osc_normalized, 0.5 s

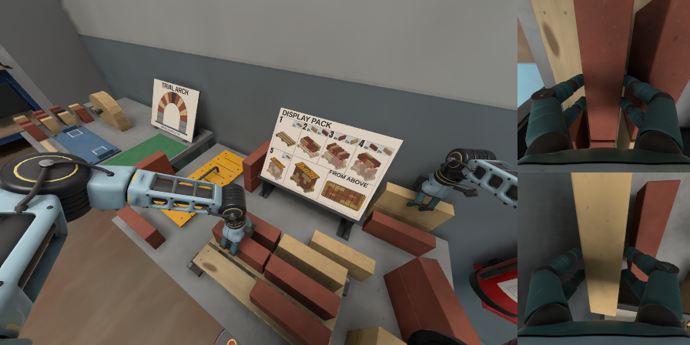R 481 -627 190, 14 -10 -99, -79 59 -17, 51, tips 19 -33 131, 19 35 131, -19 35 131, -19 -34 131. L 384 40 152, 0 0 -100, 80 -60 0, 44, tips 19 30 130, 19 -30 131, -19 -30 131, -19 30 131. Base. Camera 136 -7 720, 70 -5 -71, -7 -100 0

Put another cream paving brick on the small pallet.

[-0.009, 0.003, 0.037, 0.000, 0.000, 0.000, 0.48, 0.000, 0.160, -0.067, 0.000, -0.243, -0.120, 0.000, -0.241, -0.120, 0.000, 0.242, -0.125, 0.013, 0.033, 0.189, 0.000, 0.001, 0.007, -0.14, 0.000, 0.111, 0.013, 0.000, -0.143, 0.026, 0.000, -0.138, 0.025, 0.000, 0.147, 0.026, 0.000, 0.000, 0.000]
